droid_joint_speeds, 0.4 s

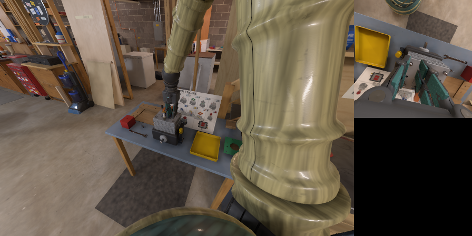R joints 160 3 -10 119 2 -40 42, 621 -323 273, 2 0 -100, 81 59 2, 24. Torso joints 600. Base. Head -32 38. Camera 122 -48 681, 67 -42 -62, -53 -85 0

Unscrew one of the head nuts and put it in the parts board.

[-0.13, 0.03, 0.00, 0.06, 0.01, 0.18, -0.02, 0.79, 0.000, 0.000, 0.000, 0.000, 0.00, 0.00]
